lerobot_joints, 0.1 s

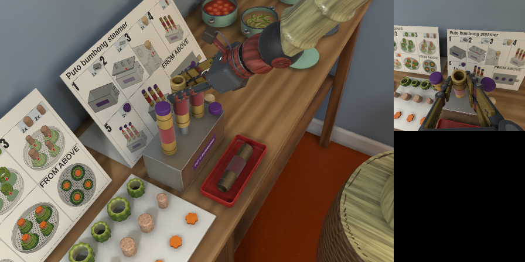R joints -4 -10 29 128 -34 -20 -157, 567 93 250, 73 24 -64, 32 -95 0, 32. Torso joints 244. Camera 52 602 964, 44 -47 -77, -78 -63 -6
{"j1.pos": -4.2, "j2.pos": -10.1, "j3.pos": 29.4, "j4.pos": 127.8, "j5.pos": -34.1, "j6.pos": -19.8, "j7.pos": -157.0, "grip.pos": 25, "t1.pos": 244.4}

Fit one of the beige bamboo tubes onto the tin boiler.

{"j1.pos": -4.1, "j2.pos": -9.9, "j3.pos": 29.4, "j4.pos": 127.7, "j5.pos": -34.1, "j6.pos": -19.8, "j7.pos": -157.0, "grip.pos": 18, "t1.pos": 244.4}
